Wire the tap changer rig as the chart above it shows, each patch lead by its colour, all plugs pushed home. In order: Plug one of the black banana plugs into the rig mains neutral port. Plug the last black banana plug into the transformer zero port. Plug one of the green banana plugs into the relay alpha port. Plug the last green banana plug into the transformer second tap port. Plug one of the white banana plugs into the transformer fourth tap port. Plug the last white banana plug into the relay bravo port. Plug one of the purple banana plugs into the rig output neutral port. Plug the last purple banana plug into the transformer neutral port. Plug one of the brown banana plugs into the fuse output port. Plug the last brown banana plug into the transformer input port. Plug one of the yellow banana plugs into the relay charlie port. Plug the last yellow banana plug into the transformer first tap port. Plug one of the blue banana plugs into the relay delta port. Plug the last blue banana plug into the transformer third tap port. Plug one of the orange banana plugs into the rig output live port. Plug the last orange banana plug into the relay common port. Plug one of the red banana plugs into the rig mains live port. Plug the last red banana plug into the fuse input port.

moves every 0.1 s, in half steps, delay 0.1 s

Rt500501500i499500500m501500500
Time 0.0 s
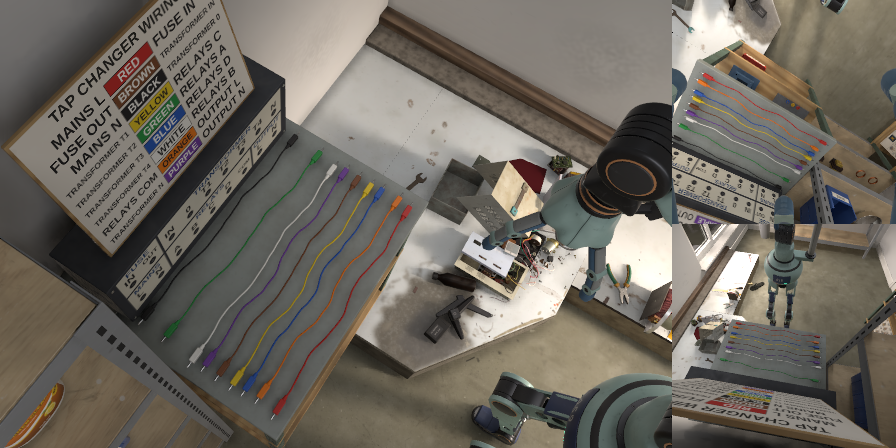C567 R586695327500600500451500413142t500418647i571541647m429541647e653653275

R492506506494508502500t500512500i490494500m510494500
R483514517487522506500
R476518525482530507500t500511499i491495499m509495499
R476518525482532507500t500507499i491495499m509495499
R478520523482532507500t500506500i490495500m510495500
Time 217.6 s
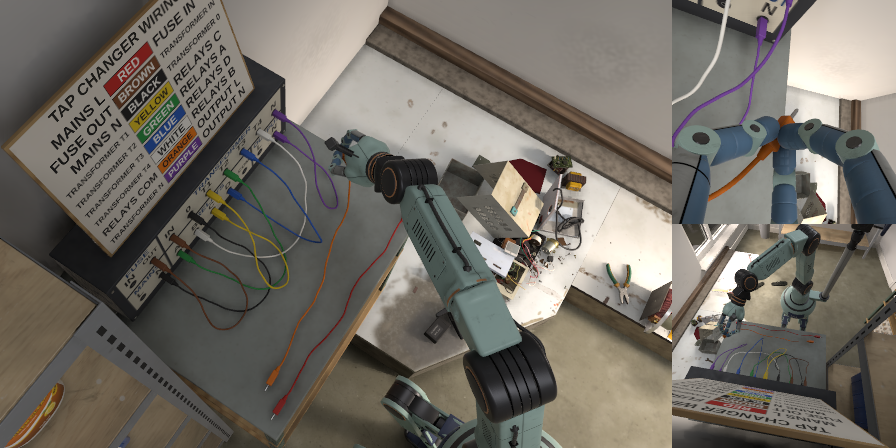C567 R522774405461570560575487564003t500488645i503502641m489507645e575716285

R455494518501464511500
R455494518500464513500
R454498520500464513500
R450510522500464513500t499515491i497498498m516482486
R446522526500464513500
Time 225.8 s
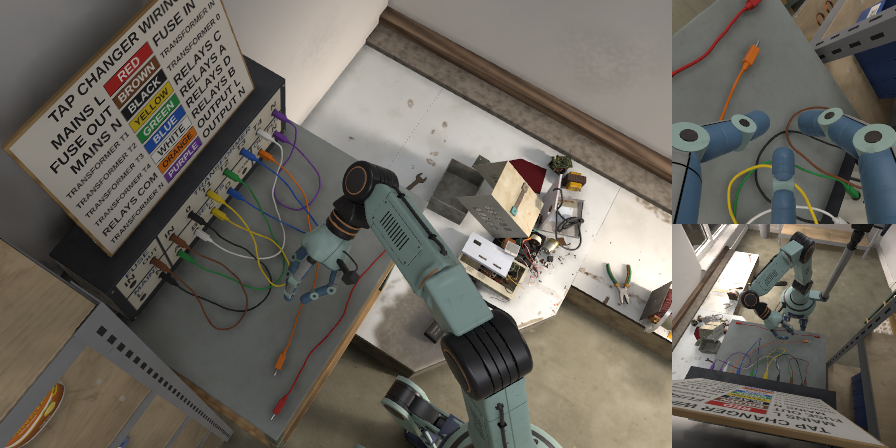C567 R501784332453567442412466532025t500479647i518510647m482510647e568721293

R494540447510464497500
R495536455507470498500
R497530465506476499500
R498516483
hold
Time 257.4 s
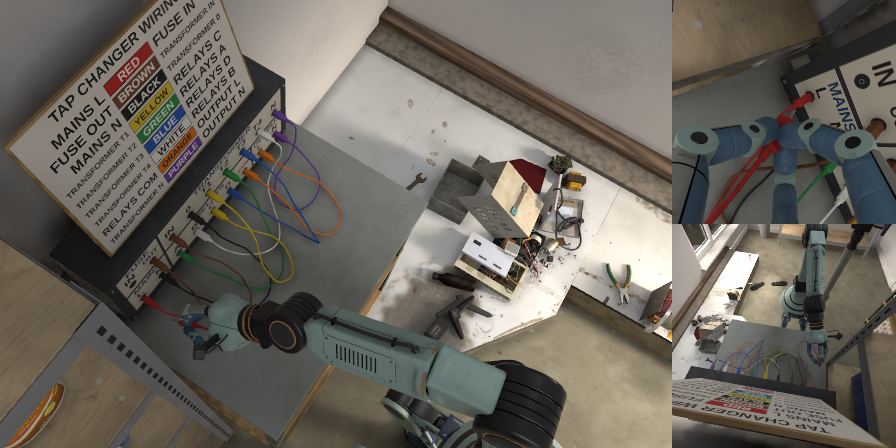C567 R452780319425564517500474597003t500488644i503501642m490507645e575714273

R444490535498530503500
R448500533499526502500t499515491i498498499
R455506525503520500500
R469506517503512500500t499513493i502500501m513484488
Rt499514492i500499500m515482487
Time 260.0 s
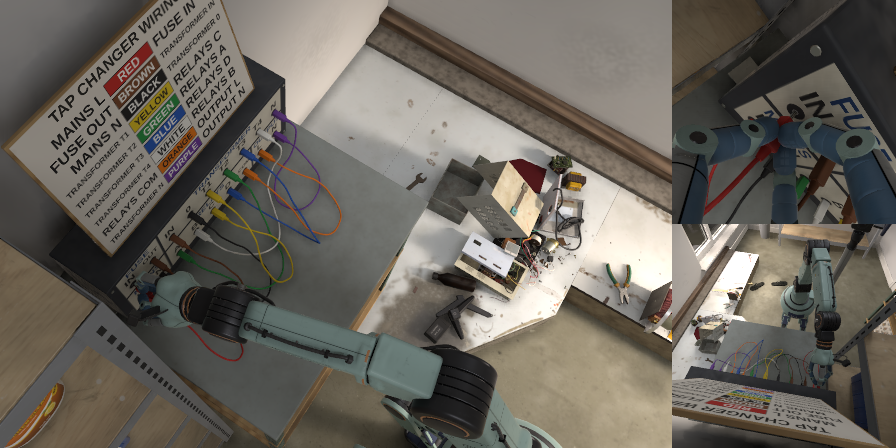C567 R433778331432565533523476594004t500487644i504501642m489507645e556722280

R487506507t499519488i489491491
R485506509t499519488
R483506509
R481506511t499520488i490492493
hold
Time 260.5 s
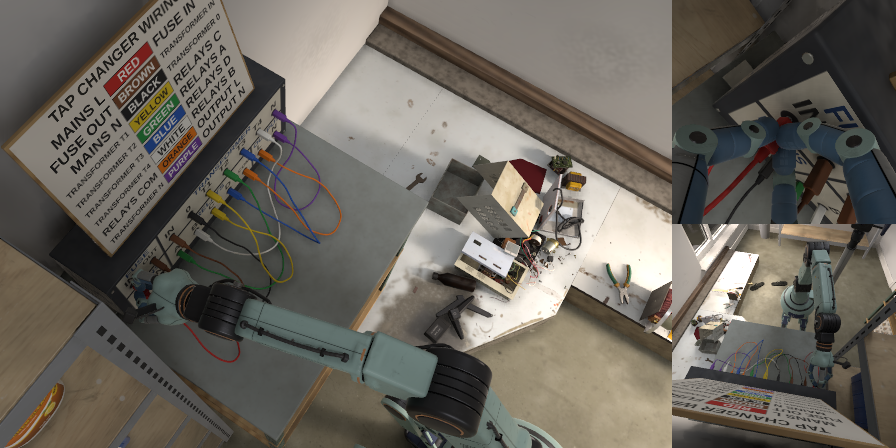C567 R431778333431565534524476594003t500488644i503500640m489506645e554723281

Rt499519489i491492494
Rt499519489i492492494
Rt499519488m522483482
Rt499514492i494494496m516488489
R493504502t500504498i498498499m505496497
R498502499t500499500i501501500m499501500
R500502497t500499500
R502502497
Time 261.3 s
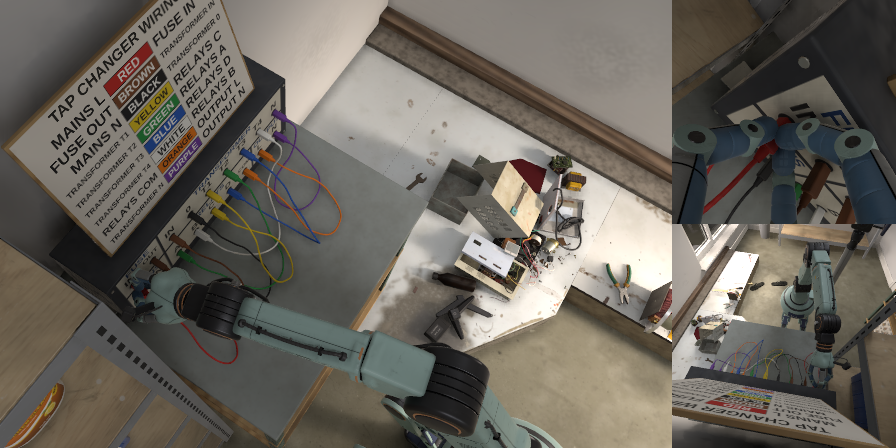C567 R431778333432565534524476594004t500486644i503500640m488507645e554723281

R509498495t500499500i501501500m500499500
R516492492t500493500i509505502m493502500
R523482487t500488501i514509504m489504500
R531474483499500502500t500490502i515509505m490505501
R540462475495506503500t500495502i511507504m495503501
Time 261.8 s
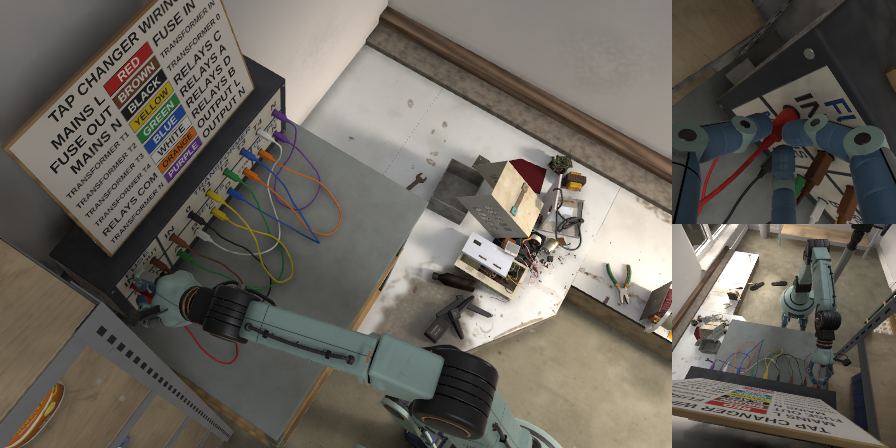C567 R434776331431565534524476594018t500479645i510505642m483509645e558721279

R547450473491510505500i506504503
R548434484489512507500i504503501
R546420500489512507500i502502501
R545412507489512507500
R546412513489512507500
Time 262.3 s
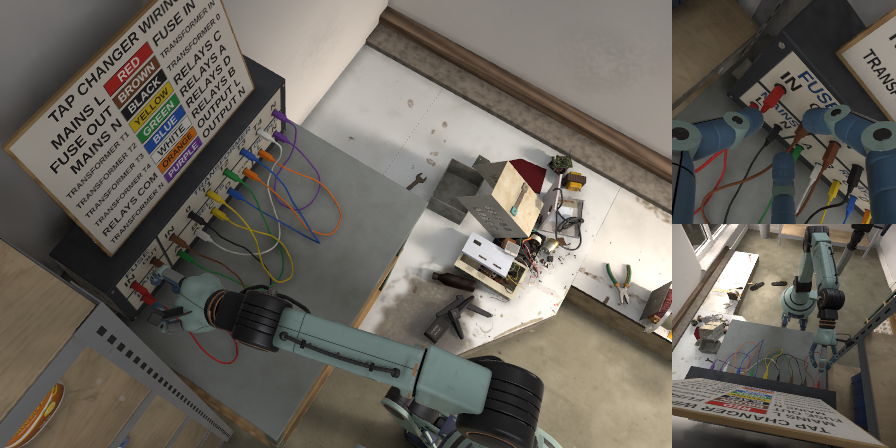C567 R446760327431563535533485593035t500474647i522512646m478512646e571715274

R551416519489512507500
R557428527487514507500
R567444537484518510500
R575462546482522514500
R580484553479524514500
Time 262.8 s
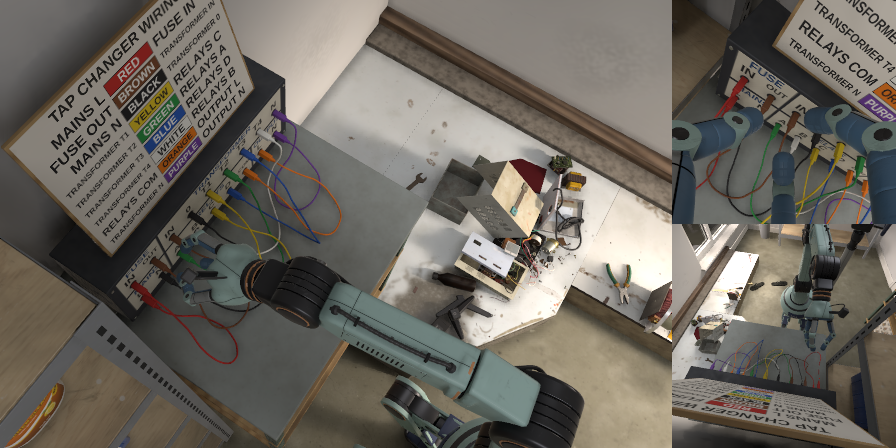C567 R462739333430562536546499589035t500474647i522513647m478512646e582711270

R580498557479524514500
R577506558479524514500
R577512558479526514500
R570514550482526514500
R564514542482524514500
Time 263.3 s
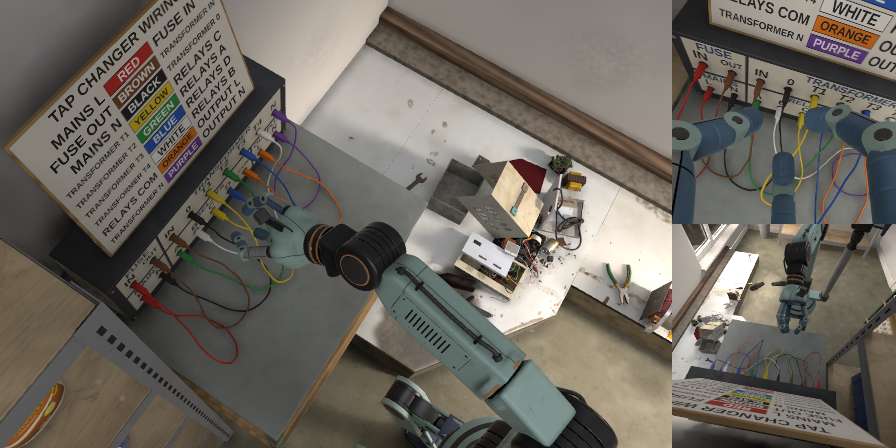C567 R484738349430559540563524574035t500474647i522513647m478512646e588710262

R554512535483522512500
R540512526485518509500
R520508513492510504500
R505502504497504500500
R500500500
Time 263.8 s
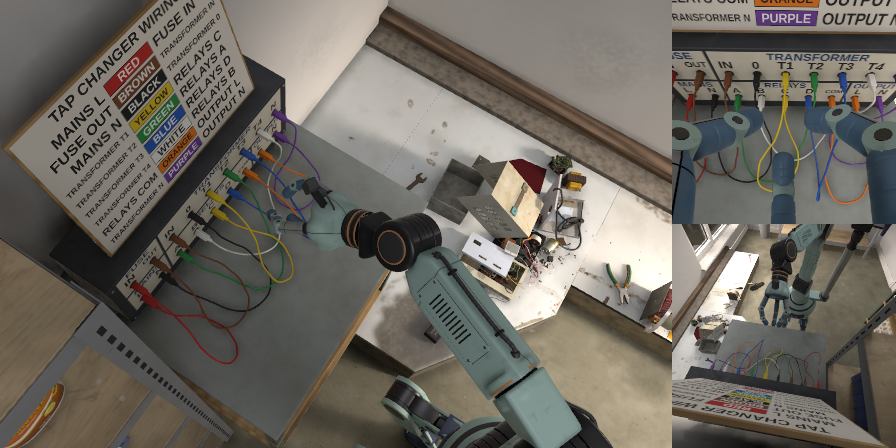C567 R496741357431558544571540558035t500474647i522513647m478512646e588710257

hold
hold
hold
hold
hold
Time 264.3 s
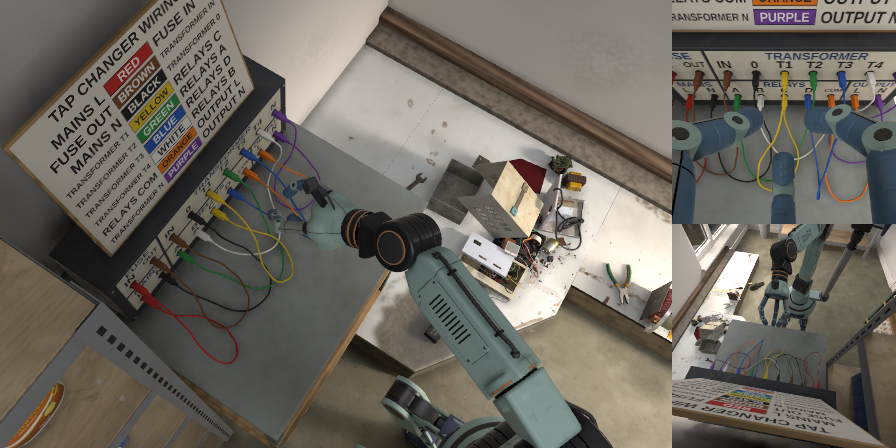C567 R496741357432558544571540557035t500474647i522513647m478512646e588710257

hold
hold
hold
hold
hold
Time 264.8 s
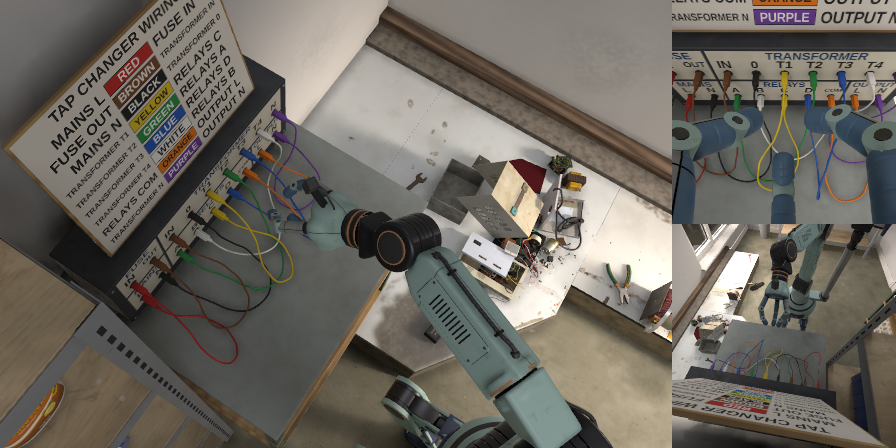C567 R496741357432558544571540557035t500474647i522513647m478512646e588710257

done
